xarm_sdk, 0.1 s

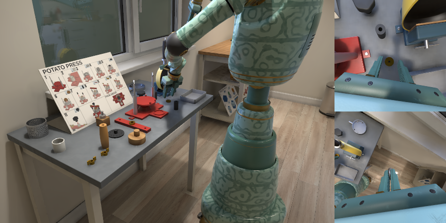R 538 -283 1149, 34 -3 -94, 59 -77 24, 5. L 460 78 802, 32 -12 -94, -37 -93 -1, 42. Base. Camera -235 1191 1312, 48 -77 -42, -84 -54 1
right.set_servo_cartesian([537.8, -283.4, 1149.0, 165.7, -14.4, 41.4])
right.set_gripper_position(40)
left.set_servo_cartesian([459.8, 78.0, 801.7, -179.5, -20.1, -22.0])
left.set_gripper_position(323)
base.move(0.0, 0.0, 0.0)

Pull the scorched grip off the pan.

right.set_servo_cartesian([537.7, -283.5, 1149.1, 165.7, -14.4, 41.4])
right.set_gripper_position(0)
left.set_servo_cartesian([464.3, 69.6, 846.6, -179.6, -20.1, -22.3])
left.set_gripper_position(462)
